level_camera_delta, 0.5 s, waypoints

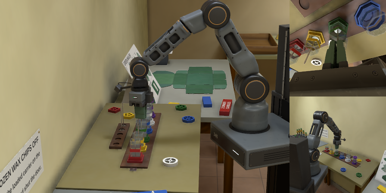R -33 645 1737, 1 100 0, 37 0 93, 3. Base. Camera 758, -1 31 95, 100 3 0

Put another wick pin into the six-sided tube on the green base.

R500504500500500500519
